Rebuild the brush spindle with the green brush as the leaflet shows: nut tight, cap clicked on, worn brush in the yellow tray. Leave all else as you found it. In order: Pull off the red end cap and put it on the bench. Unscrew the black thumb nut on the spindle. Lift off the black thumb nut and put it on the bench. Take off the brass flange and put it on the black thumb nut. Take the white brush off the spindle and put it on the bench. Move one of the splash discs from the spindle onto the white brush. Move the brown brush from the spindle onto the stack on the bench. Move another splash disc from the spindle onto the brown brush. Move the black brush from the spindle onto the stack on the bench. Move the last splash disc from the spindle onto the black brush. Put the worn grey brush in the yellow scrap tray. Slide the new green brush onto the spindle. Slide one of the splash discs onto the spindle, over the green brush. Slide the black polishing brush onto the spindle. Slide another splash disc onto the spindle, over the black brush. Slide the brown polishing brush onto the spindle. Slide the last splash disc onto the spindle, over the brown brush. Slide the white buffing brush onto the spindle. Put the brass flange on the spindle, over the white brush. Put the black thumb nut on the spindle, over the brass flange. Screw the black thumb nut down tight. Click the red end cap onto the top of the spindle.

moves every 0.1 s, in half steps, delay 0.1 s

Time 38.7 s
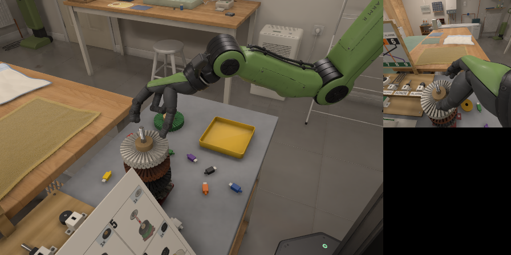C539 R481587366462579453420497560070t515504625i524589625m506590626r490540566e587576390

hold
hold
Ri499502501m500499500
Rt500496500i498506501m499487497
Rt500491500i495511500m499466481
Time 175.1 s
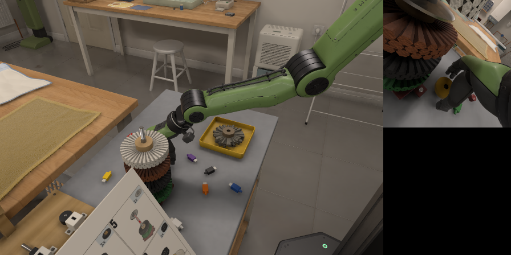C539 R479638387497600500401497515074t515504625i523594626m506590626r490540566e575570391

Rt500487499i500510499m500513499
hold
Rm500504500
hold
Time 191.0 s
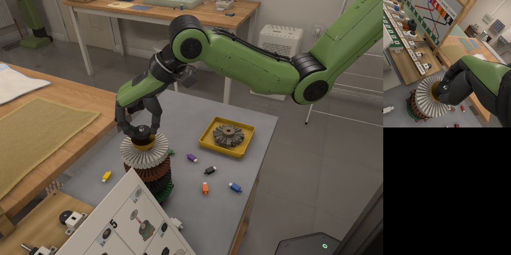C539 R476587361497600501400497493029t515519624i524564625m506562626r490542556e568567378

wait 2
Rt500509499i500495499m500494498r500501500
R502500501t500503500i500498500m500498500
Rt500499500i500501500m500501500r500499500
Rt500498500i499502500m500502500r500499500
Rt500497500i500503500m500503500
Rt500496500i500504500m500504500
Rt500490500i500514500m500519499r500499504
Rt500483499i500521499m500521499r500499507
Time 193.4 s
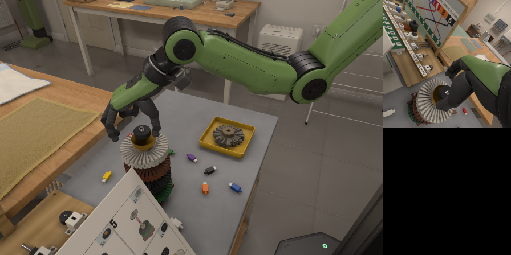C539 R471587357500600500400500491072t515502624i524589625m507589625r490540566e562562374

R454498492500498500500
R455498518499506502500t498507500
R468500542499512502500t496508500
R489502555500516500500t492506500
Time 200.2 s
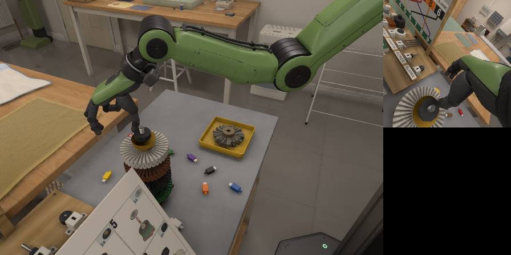C539 R464588366500600500400500501064t514511624i524589625m507589625r490540566e558560379

R546500465500490500500t501495500
R535500466500488500500t503497500
R526500482501492503500t502500500
R523498495501496504500
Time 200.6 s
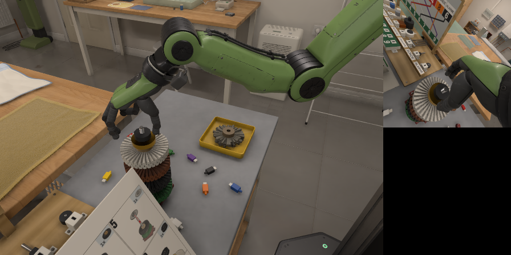C539 R474588361499600500400499495071t513503624i524589625m507589625r490540566e566565378

hold
R507498498
hold
hold
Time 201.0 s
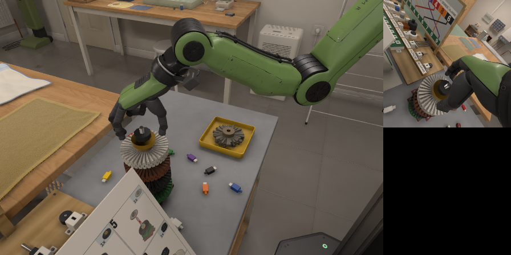C539 R477588360497600500400497493071t514504624i524589625m507589625r490540566e569568378

R499502497508488501500t501506500i500495500m500496500
R499502497518474502500t501507501m500495500
R501500496524464504500t501507500i500495500m500495500
R502500494525462507500t500505500i500495500m500495500
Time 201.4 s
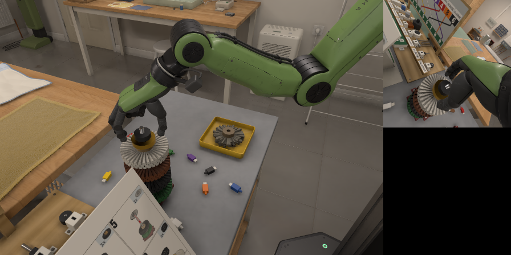C539 R477589360496600506401497484063t515508624i524586625m507586625r490540566e569567377

R502500494523466508500t500504500i500495500m500495500
R501500496519472507500t500504500i500495500m500495500
R501500498511484504500t500504500i500495500m500495500
Rt500504500i500495500m500495500
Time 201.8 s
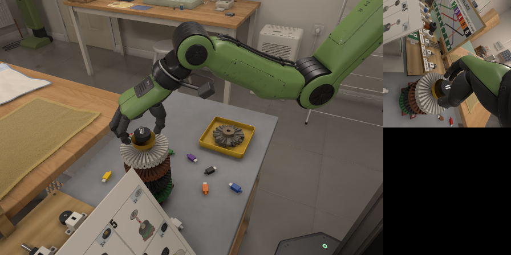C539 R477588360488597521408497460052t515513624i524580625m507580625r490540566e570568376

Rt500504500i500495500m500495500
Rt500504500i500495500m500495500
Rt500504500i500495500m500495500
Rt500504500i500495500m500495500
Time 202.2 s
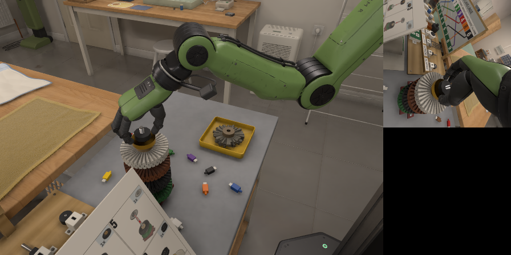C539 R477588360487597522409497458039t515519624i524573625m506573625r490540566e570568376

Rt500504500i500495500m500495500
Rt500499500i500495500m500495500
Ri500499500m500495500
R500500500498502499500t500501500i500499500m500499500
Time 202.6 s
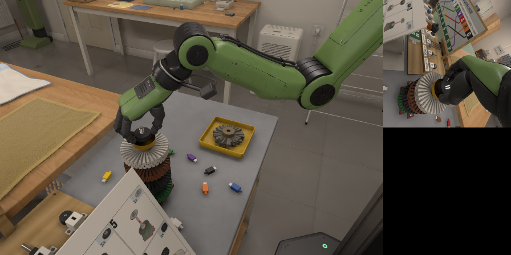C539 R477588360487597522409497458034t515519624i524568626m506567626r490540566e570568376

R501500503492510497500t501512498i499495499m500496498r500500499
R501500504487520495500t502521495i499491497m499492496r500500497
R499500504481528493500t501519496i499490497
R498500506477532492500t502518496i499490497m499490496r500500497
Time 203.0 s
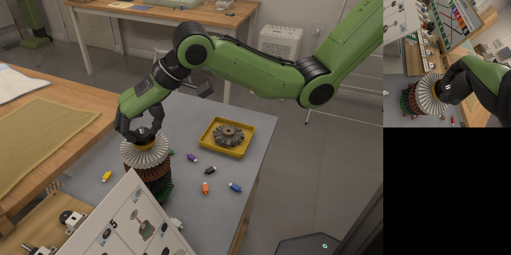C539 R477588360491598516406497467029t514523624i524567625m506567625r490540564e570568376

R498498506477534494500t504520495i498491498m500489496r500500497
R500498506478534496500t505523494i498490497m500488496
R500498506477534498500t506525493i498490497r500500497
R502500507477534500500
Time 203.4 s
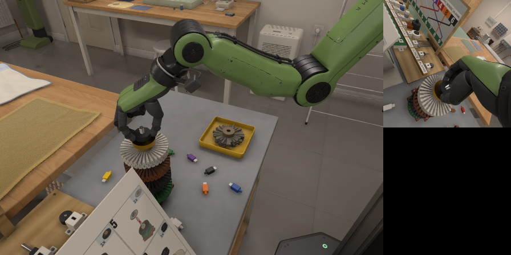C539 R477588360497600499400497495029t512523624i524566625m507567625r490540560e569568378

R502500507477534500500r500501497
R502500507476532502500
R502500507475532504500
R504500508475532506500t508524493i498489497m499487496r500501499
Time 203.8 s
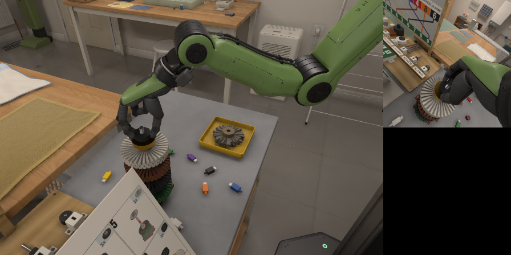C539 R477588360494599485401497516029t512523624i524566625m507567625r490541558e570569380

R504502506474532508500
R504502506474530508500
R504502506476526508500t509524493i498489496r499501499
R504502506480522508500
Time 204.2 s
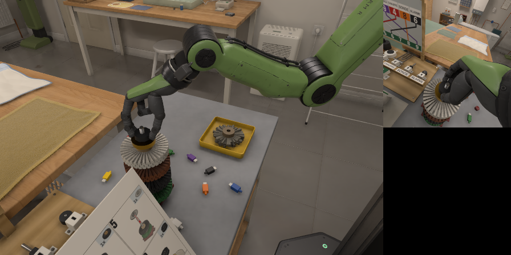C539 R477588360483593467408497539029t512523624i524566625m507567625r490542557e576571383

R503502503488514504500
hold
R503502503498502499500
hold
Rt508518496i498491497m499490497
Rt503506499i499497499m499496499
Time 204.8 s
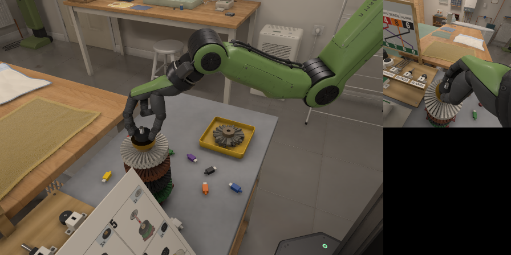C539 R477588360479591464410497544029t512523624i524567625m507568625r489543556e577572383

R502500501t500499500i500501500m500501500
R502498501t500498500i500502500m500502500
R501496503t500497500i500503500m500503500
R501486503t500496500i500503500m500504500
R503474503500502500500t501492500i499511499m500509500r500498504
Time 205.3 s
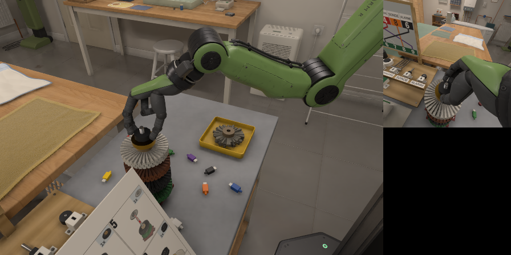C539 R477588361479591463411498545035t512520624i524570626m507571625r489543556e577572383

R512468515500506500500t502495501i500509500m500507501r501498506
R521470531500510500500t502497500i500506500r501498507
R526480541500512500500t502500500m499501500r500499506
R525494549503512499500r500500504
